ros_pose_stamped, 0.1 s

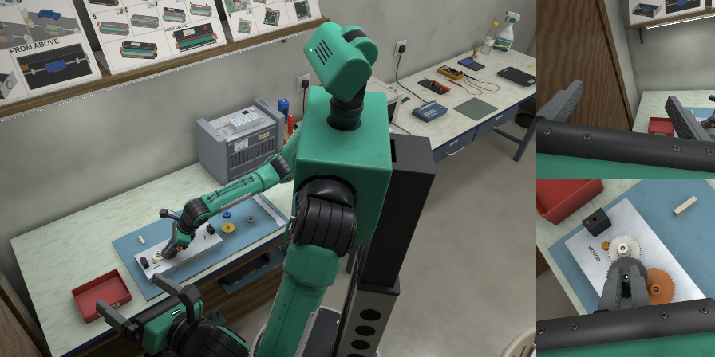R 587 -45 85, 52 18 -84, 33 -94 0, 12. L 397 466 623, 89 -45 -7, -44 -82 -38, 110. Base. Camera 101 849 1278, 11 -74 -66, -99 -17 2
right_pose: {position: {x: 0.5866, y: -0.0448, z: 0.0849}, orientation: {x: -0.944, y: -0.160, z: -0.283, w: 0.047}}
right_gripper: {position: 0.0124}
left_pose: {position: {x: 0.3975, y: 0.4659, z: 0.6229}, orientation: {x: 0.667, y: -0.302, z: 0.681, w: 0.027}}
left_gripper: {position: 0.1100}
base: {forward: 0.0000, left: 0.0000, turn_left: 0.000}

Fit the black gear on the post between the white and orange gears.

right_pose: {position: {x: 0.5865, y: -0.0443, z: 0.0790}, orientation: {x: -0.944, y: -0.161, z: -0.283, w: 0.048}}
right_gripper: {position: 0.0000}
left_pose: {position: {x: 0.3975, y: 0.4659, z: 0.6229}, orientation: {x: 0.666, y: -0.302, z: 0.681, w: 0.026}}
